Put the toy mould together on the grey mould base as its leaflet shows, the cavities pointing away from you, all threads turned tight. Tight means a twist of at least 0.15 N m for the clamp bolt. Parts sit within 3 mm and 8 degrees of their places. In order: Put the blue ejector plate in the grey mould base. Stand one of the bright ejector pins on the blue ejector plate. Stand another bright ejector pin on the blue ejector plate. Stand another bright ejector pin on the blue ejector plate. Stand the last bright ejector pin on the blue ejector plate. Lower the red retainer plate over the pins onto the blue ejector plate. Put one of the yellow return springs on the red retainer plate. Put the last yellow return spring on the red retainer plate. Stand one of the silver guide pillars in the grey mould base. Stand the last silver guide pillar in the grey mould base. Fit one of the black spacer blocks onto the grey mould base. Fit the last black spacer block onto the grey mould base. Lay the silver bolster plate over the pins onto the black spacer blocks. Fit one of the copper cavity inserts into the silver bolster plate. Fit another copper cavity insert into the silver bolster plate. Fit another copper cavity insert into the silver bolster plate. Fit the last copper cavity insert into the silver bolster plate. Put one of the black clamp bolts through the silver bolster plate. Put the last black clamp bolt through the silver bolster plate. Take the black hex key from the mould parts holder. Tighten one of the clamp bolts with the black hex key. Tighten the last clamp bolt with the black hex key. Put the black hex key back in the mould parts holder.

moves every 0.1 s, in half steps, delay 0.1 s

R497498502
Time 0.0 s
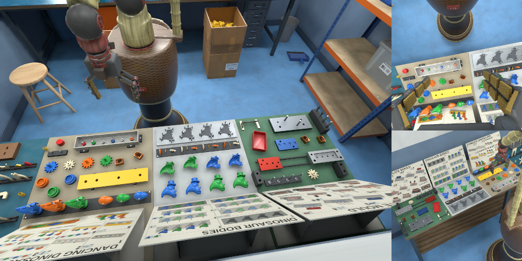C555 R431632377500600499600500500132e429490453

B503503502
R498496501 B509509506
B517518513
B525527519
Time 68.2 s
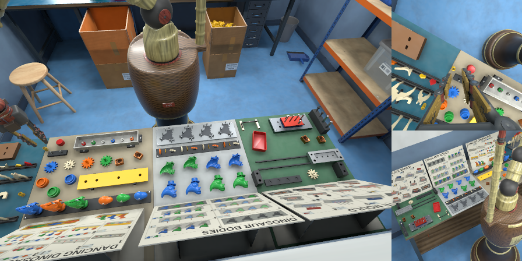C555 R332679356502600500578499563028e391537403

R503524500
hold
hold
hold
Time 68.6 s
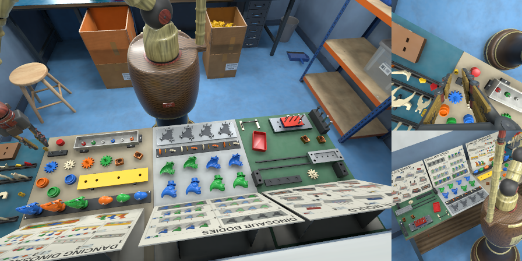C555 R333682356500600500578500563028e390539402

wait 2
R504496502
hold
R504498502
hold
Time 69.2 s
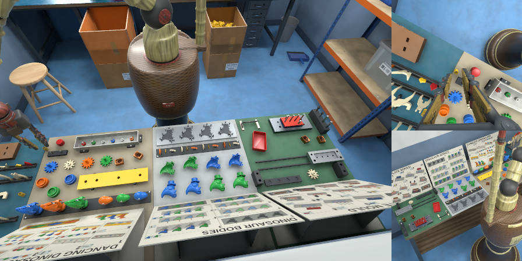C555 R333682356500600500578500563028e391539402

hold
hold
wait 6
R498508507
R493520510
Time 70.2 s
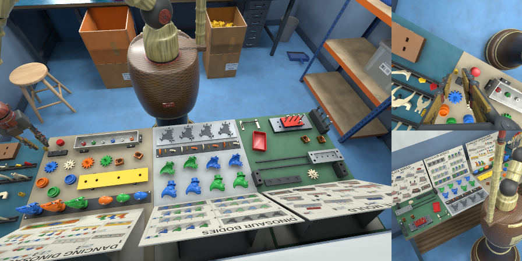C555 R333683356500600500578500563028e390540402

R494530509
R495526504
R501524504
R500516503
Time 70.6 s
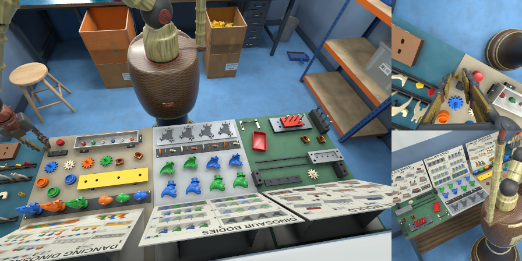C555 R331689357501600500578499563028e388544402

R502508503
hold
hold
R501496502498500501472
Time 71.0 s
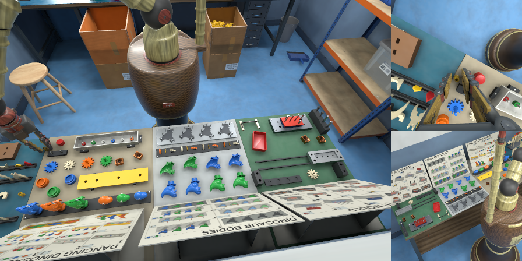C555 R331691357500600500578500563028e388545401

hold
hold
hold
hold
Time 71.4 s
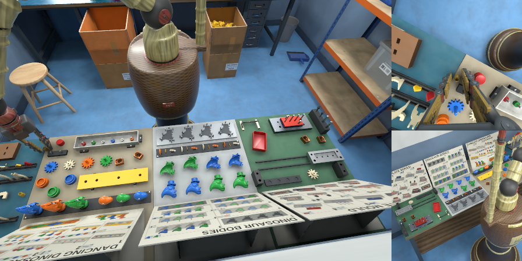C555 R331691357500600500578500563025e388545401

hold
hold
hold
hold
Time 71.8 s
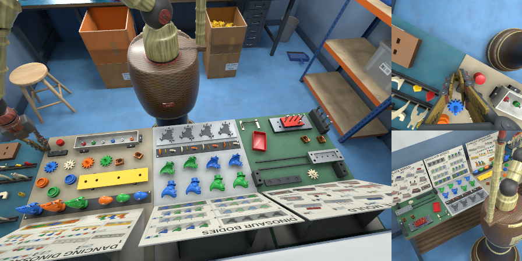C555 R331691357500600500578500563013e388545401

hold
hold
hold
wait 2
R502472503
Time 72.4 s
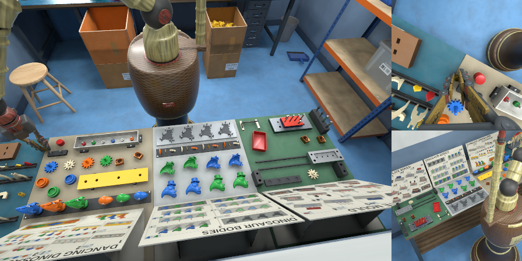C555 R331691357500600500578500563012e388545401

R504444502
R510412503
R525404506
R558416511502502499500
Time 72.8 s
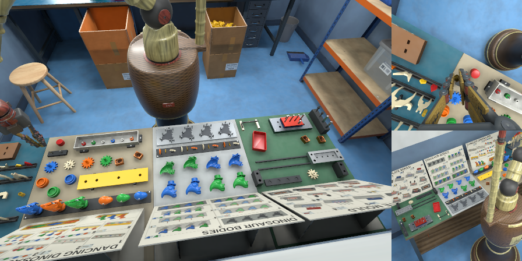C555 R333677357499600499578501563012e393534405

R590440518
R610460520
R614468520
R617478520500502497500
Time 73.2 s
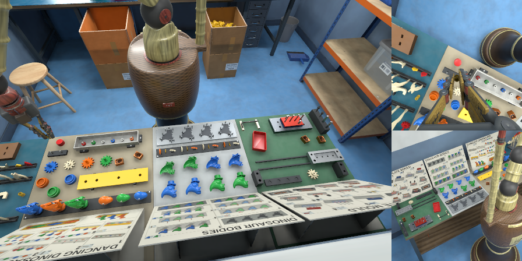C555 R354667361499600500579501562012e406520408

R616482521
R617484523500502497500
R617486520
R618488522500502497500
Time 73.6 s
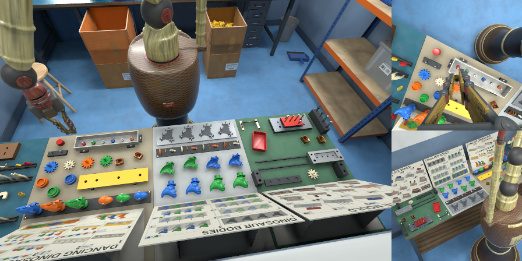C555 R377664365499600499579501561012e419511411

R618490522
R617492523499502498500
R616492521500502500500
R618492522
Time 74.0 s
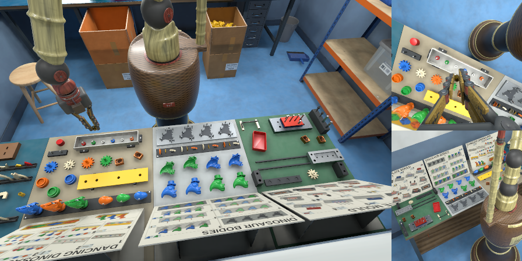C555 R404663369499600499580501560012e432505415

R617494520500502497500
R618496522
R617496523500502497500
R617494520
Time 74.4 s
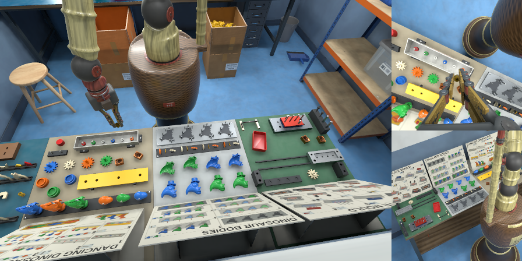C555 R425663373499600500581501559012e445501418

R617496520500502497500
R617498520
R617498523
R616498521499502496500
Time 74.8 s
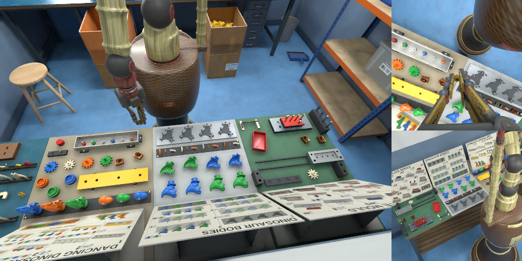C555 R449662377499600500582501558012e457499420

R616498521
R616498521500502497500
R616498518
R616500518
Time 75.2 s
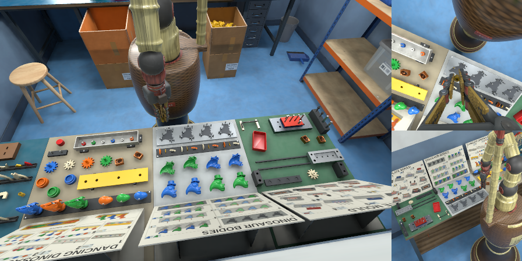C555 R473663381498600499582502557012e468498423

R614500520499502496500
R616498521
R616498521
R614498520502502496500
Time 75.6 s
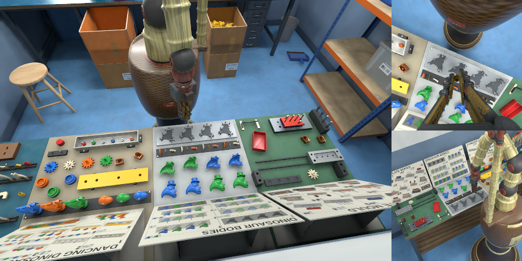C555 R497663385499600498583502556012e480499424

R616500518
R616500518
R616500518500502497500
R614498520
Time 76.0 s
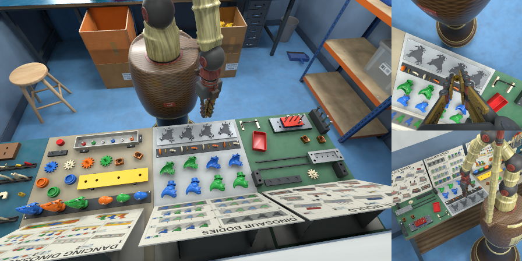C555 R521663388499600499584502555012e492501425

R616498521
R617500520502502496500
R618500517
R616500518
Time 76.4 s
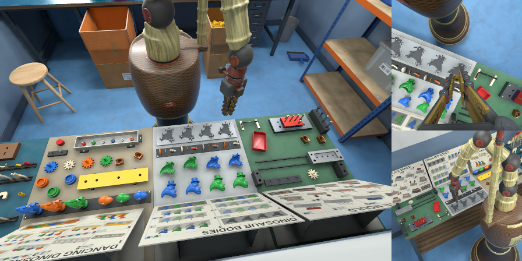C555 R548664393499600499584501554012e504504426

R616500518500502497500
R617502520
R617502520
R617502520500502497500
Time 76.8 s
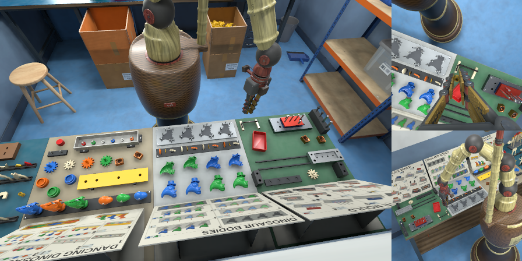C555 R569664396499600499585501553012e517510428

R616502518
R614504520
R614504520499502496500
R617506520
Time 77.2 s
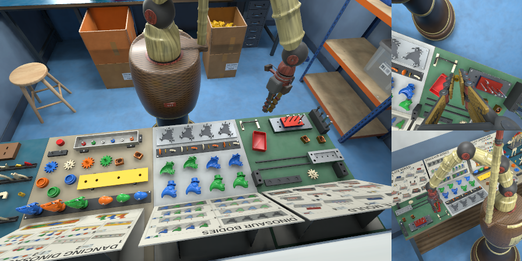C555 R592666400500600499586501552012e530517429

R614508520
R609514519
R598520517500502497500
R560528510
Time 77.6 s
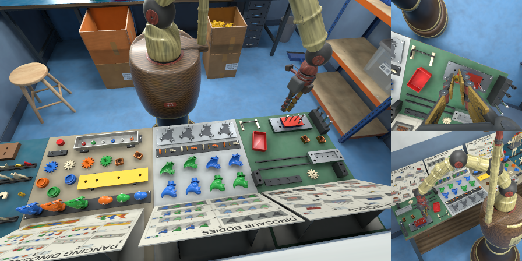C555 R615669404500600499586500551012e542528431

R524532505
R498522501
R496506501499500498500
hold
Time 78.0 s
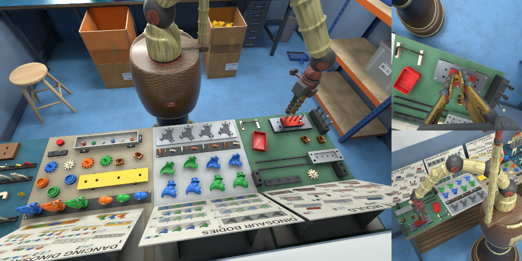C555 R618674404501600499586499551012e545531431

hold
hold
hold
hold
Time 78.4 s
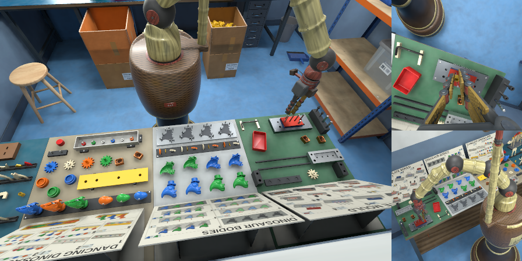C555 R618674405501600499586500551012e546532431

R496496501
hold
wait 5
R496502501499500498500
R494510499
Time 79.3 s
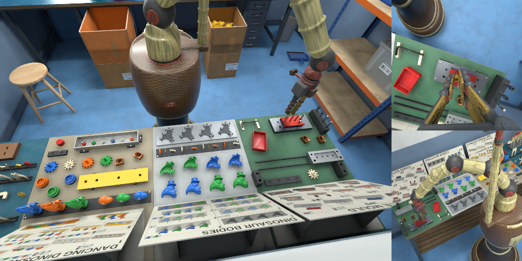C555 R618674404501600499586500551012e546532431

R494514499499500498500
R497514500
R498518501
R497524502
